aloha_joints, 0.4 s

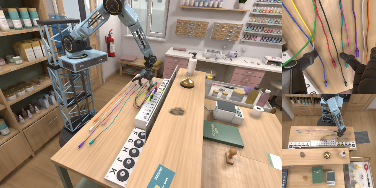R joints -3 49 32 112 -36 35 -115, 554 290 30, -13 2 -99, -98 13 13, 70, tips 0 -49 174, 30 125 157, 0 45 176, -30 124 157. Torso joints 591. Camera 1168 -727 682, -46 72 -52, 83 56 4
[-0.049, 0.864, 0.560, 1.961, -0.621, 0.610, -2.003, 0.46, 0.000, -0.049, 0.174, 0.030, 0.125, 0.157, 0.000, 0.045, 0.176, -0.030, 0.124, 0.157, 0.591]

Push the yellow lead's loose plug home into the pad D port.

[-0.065, 0.851, 0.561, 2.005, -0.620, 0.586, -1.974, 0.43, 0.000, -0.044, 0.174, 0.030, 0.125, 0.157, 0.000, 0.045, 0.176, -0.030, 0.125, 0.157, 0.591]
